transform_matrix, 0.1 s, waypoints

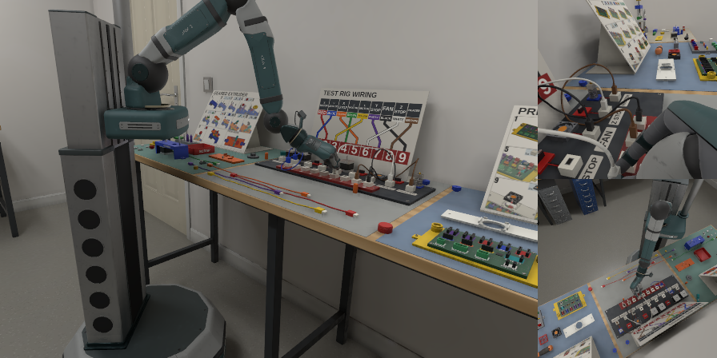R 632 -48 57, 55 45 -70, 61 -80 -4, 0, tips 15 36 125, 16 58 127, 7 44 64. Base. Camera 352 -1050 297, 7 96 -27, 100 -7 3
matrix: 0.576 0.605 0.549 0.632 0.407 -0.795 0.449 -0.048 0.709 -0.035 -0.705 0.057; gripper: 0.000; thumb: 0.015 0.036 0.125; index: 0.016 0.058 0.127; middle: 0.007 0.044 0.064
base: 0.000 0.000 0.000

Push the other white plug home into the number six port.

matrix: 0.575 0.605 0.550 0.632 0.407 -0.795 0.449 -0.048 0.709 -0.035 -0.704 0.049; thumb: 0.016 0.045 0.122; index: 0.017 0.048 0.123
